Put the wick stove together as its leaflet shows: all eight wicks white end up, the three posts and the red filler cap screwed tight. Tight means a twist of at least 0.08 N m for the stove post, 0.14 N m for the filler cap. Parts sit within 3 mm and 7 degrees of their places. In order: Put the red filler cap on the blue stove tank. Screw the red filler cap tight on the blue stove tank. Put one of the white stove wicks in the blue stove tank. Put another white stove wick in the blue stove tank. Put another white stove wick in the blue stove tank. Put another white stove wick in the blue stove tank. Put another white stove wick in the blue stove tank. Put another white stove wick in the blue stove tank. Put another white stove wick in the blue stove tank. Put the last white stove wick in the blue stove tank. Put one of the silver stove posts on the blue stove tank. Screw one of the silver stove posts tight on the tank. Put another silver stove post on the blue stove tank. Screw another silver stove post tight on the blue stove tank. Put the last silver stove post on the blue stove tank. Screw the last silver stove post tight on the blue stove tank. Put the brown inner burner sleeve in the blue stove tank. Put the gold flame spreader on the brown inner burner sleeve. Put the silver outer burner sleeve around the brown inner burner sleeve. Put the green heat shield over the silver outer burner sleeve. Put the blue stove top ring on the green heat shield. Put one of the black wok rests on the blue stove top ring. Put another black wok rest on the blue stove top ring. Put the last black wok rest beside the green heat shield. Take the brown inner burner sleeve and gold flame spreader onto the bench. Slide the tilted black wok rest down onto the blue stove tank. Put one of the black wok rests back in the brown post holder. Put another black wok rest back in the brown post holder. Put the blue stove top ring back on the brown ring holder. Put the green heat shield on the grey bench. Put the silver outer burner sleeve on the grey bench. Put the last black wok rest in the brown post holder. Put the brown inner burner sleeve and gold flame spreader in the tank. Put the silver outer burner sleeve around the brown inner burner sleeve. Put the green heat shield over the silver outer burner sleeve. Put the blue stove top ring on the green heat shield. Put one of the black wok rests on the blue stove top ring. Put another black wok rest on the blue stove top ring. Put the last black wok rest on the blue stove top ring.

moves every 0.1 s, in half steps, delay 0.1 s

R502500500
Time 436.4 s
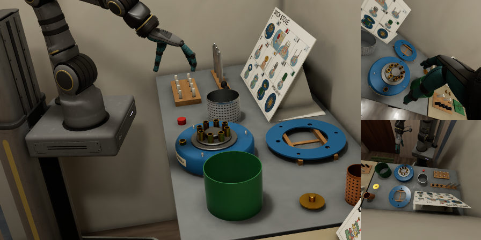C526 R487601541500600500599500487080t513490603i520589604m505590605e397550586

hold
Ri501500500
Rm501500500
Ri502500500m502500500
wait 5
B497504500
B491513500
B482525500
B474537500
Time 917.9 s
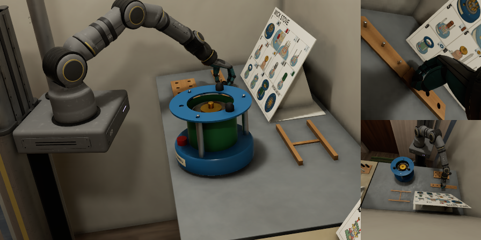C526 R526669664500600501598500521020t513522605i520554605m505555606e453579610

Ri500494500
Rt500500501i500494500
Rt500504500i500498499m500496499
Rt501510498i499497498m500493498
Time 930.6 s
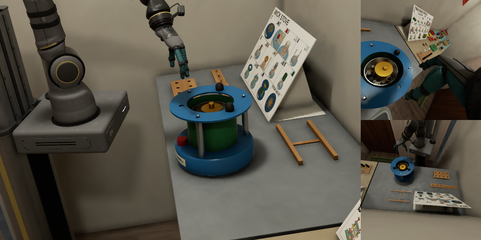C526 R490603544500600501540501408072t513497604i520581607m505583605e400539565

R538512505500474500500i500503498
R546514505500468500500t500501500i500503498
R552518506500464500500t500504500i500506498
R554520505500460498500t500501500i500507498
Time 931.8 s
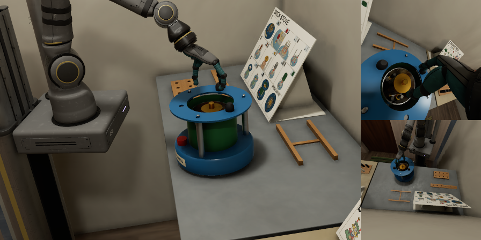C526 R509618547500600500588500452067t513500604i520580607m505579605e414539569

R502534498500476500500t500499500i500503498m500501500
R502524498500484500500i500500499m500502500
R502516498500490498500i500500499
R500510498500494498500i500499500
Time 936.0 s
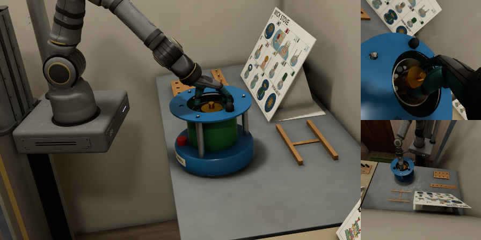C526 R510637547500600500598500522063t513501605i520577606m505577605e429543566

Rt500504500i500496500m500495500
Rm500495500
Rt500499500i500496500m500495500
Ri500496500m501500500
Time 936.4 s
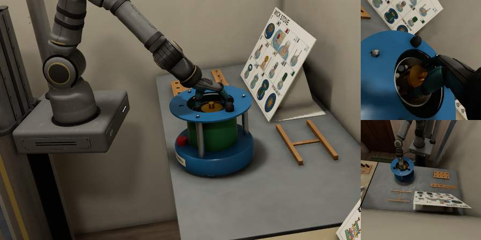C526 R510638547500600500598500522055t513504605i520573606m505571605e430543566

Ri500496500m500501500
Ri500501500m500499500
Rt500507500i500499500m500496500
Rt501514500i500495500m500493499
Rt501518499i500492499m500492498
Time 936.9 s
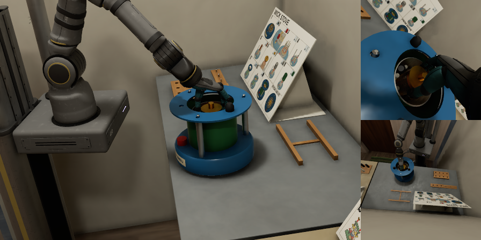C526 R510638547500600500598500522055t513503605i520571606m505570605e430543566

hold
Rt501517499i499491499m500491498
hold
hold
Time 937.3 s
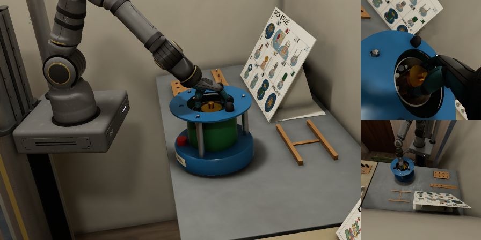C526 R510638547500600500598500522051t513505605i520570605m505569605e430543566

Rt500517499
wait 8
R502494500
R502488498
R502478498
R500472498
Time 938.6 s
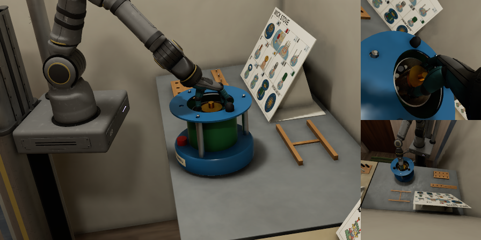C526 R510637547500600500598500522051t513505605i520570605m505569605e430543566

R500464500502500502500
R500458500
R500450498
R500446498
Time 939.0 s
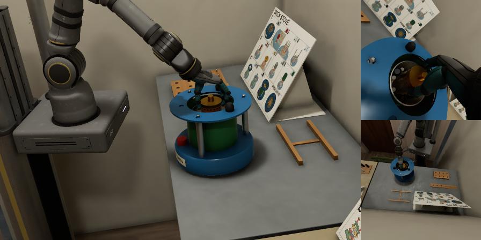C526 R510632547500600501598500522051t513505605i520570605m505569605e427542566

R500438498
R502434500
R502432498
R502434498
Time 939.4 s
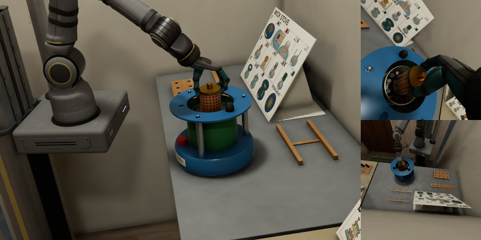C526 R510621547500600501598500522051t513505605i520570605m505569605e421540567

R500438498
R502444500
R500450500
R502456500
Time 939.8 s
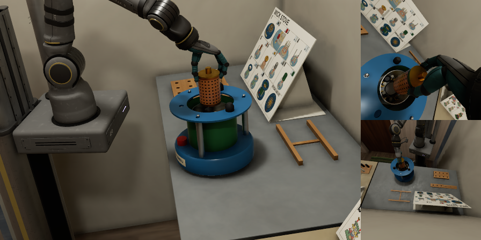C526 R510610547500600501598500522051t513505605i520570605m505569605e417539567

R500466500
R502474500
R502484500
R502490498
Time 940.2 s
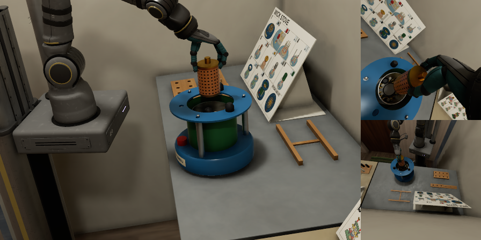C526 R510604547500600501598500522051t513505605i520570605m505569605e415539567

hold
R500498498
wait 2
R502498489
R502498479
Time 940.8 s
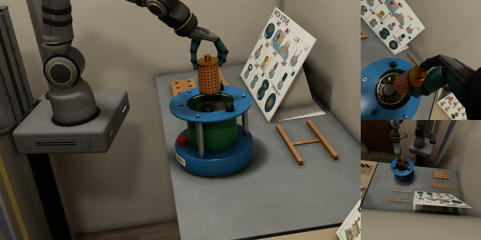C526 R510603547500600501598500522051t513505605i520570605m505569605e415539567

R501496467
R501496457498498498500t502517499m500491499
R503496446
R503498436498496500500
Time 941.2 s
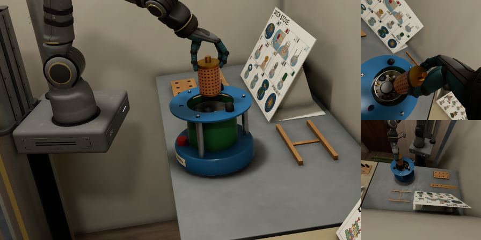C526 R510602542500600501597500522051t513505605i520570605m505569605e417539567

R505498425500496500500
R505500415498496500500e553514487
R506504407498496498500
R507510405498496498500
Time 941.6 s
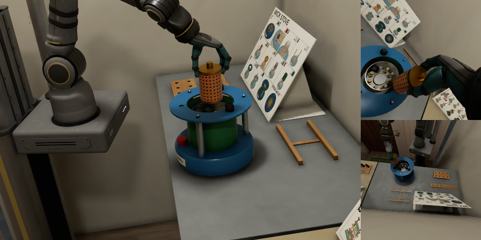C526 R511602530500600500597500525051t514505605i520569605m505569605e423541565

R506520407
R504528418500496500500
R502542432t499517498
R503552442498496498500
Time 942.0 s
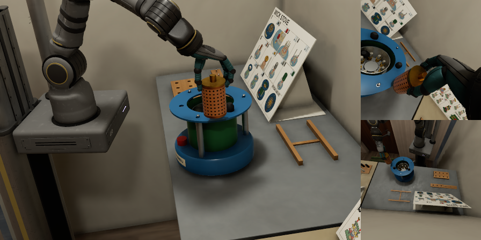C526 R512605513500600499596500527051t514505605i520569605m505569605e434545559

R504570450
R503582456
R502596461
R501604463
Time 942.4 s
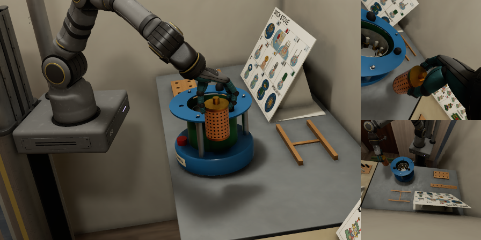C526 R512617504501600498596500529051t513505604i520569605m505569605e441550553

R501604465500498500500
R502600469
R502590471498498500500
R501582475
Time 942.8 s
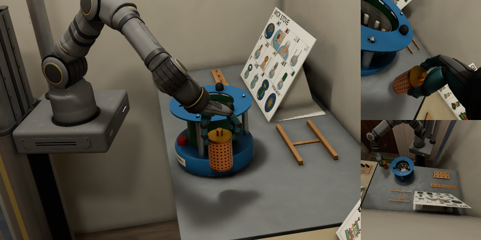C526 R513635498501600499596500530051t512505604i520569605m505569605e447558546

R502572481e524540477
R499564486e521536481
R500552492
R499542496
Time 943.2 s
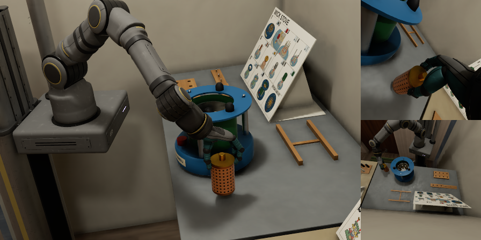C526 R513649494500600498595500530051t512505604i520569605m505569605e451565542

R500532498
R500522500
R500512500t502517499
hold
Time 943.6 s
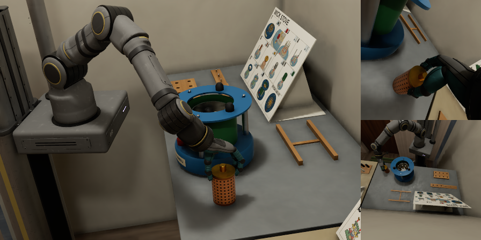C526 R513655493501600498595500530051t512505604i520569605m505569605e452568540

R500500500
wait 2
Rt500509500i499496500m500496499
R500498500t499500500i500500501m500500501
Rt500499500i500501500m500501500
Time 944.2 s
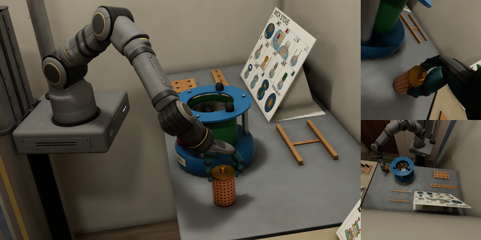C526 R513656493501600498595500530053t513504604i520570606m505569605e452569540

Rt500499500i500501500m500502500
Rt500498500i500502499m500502499
Rt500498500i500503500m500503500
Rt500492500i500509500m500510500
Rt500494500
Rt500498500
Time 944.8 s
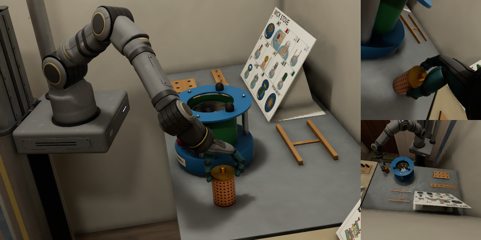C526 R513656493501600498595500530061t513500604i520575606m505574606e452568540

hold
hold
R500488500t499501500
R500474500
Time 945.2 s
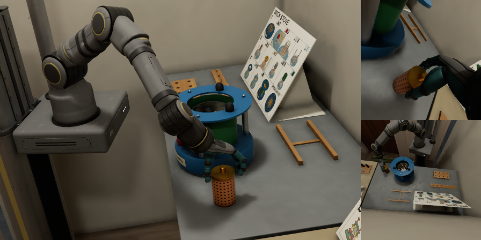C526 R513656493501600498595500530070t513498604i520580605m505581605e452568540

R500454500
R500442500
R500430500
R500430500
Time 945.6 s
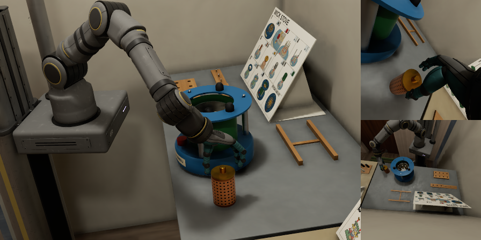C526 R513648493501600498596500530069t513498604i520580605m505581605e451565541

R500440500
R500454500
R500474500
hold
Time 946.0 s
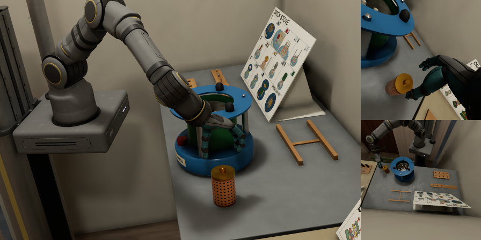C526 R513638493501600498595500530069t513498604i520580605m505581605e448561544

hold
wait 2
Rt500499500i499502500m500495499
Rt500496500i497505500m499477493
Rt500493499i494507499m499460475
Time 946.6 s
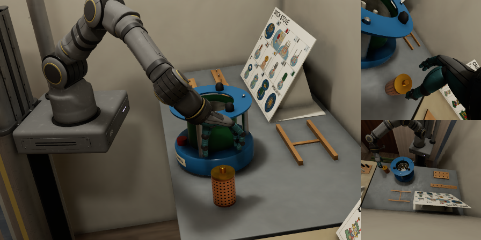C526 R513637493501600498595500530069t513498604i520581605m505580605e448561544

Rt500493499i494506498m500463462
Rt500495499
hold
Rm500498494
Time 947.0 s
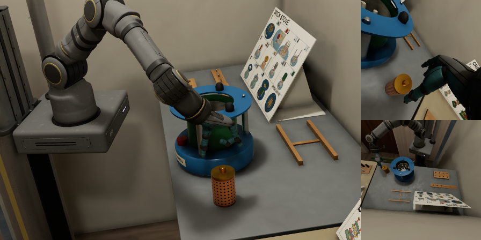C526 R513637493501600498595500530060t512490603i514588604m505538571e448561544

Rm500500495
hold
hold
R500480500502500500500t500501501i499495502
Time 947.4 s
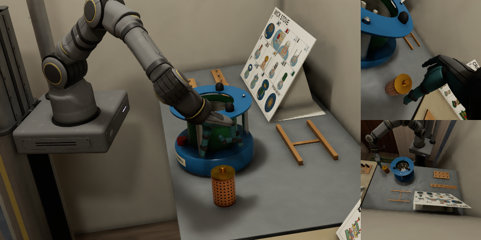C526 R513637493501600498595500530060t512490603i513589604m505537563e448561544

R500460500504500499500t500507501i499487502
R500434498506500501500t500511501i500483501
R500422498508502500500t500512501i500488500
R499414504513502502500i500491500
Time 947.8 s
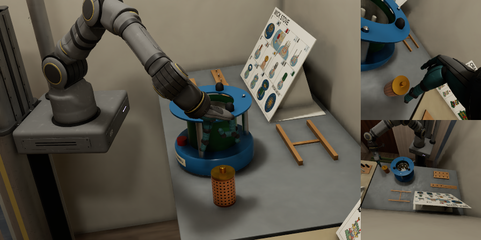C526 R513632493501600500595499530050t512494604i512577606m505537562e447560544

R497416515515504501500t500507499i500489500
R495428536518504500500t500504498i500489500
R493446557521506502500t500508499i500495500e483472528
R490468582525506501500t500510500i500496500e479466539
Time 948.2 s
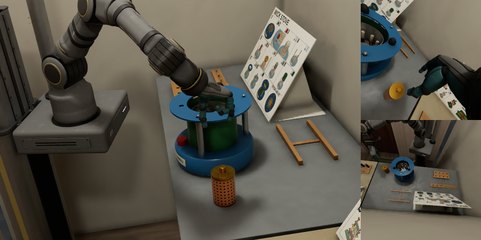C526 R512617496500600507596498528032t513505605i513564606m505537562e444557545

R487486599529506500500t500511500
R484496613533506499500t500502500i500495499
R484500622535508501500t501506499i501491498m500500498
R484500622533508501500t500503500i500500499m500500501
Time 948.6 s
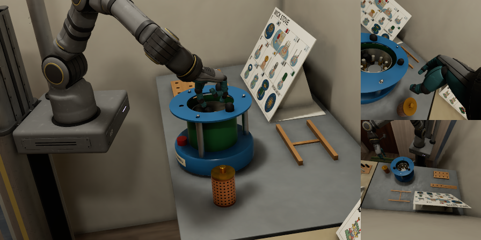C526 R510613513501597524597493523020t513515604i513560605m505537562e439550552

R485502615531508502500t500504500i500498500m500500501
R487504599529506500500t501509499i501494499m500500499
R488510582527506501500t500501500i500501501m500500501
R493522557522504500500i500504501m500500501
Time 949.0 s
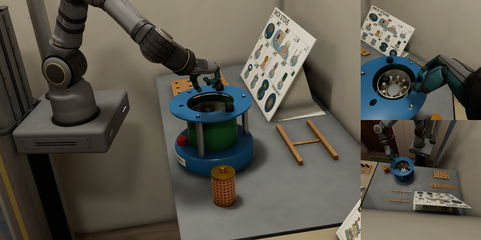C526 R507613534502591542598490516014t513519604i513556604m505537562e431544559

R496538540518504498500i499507501m500500501
R500556529514502499500
R502568530510502500500
R503570534
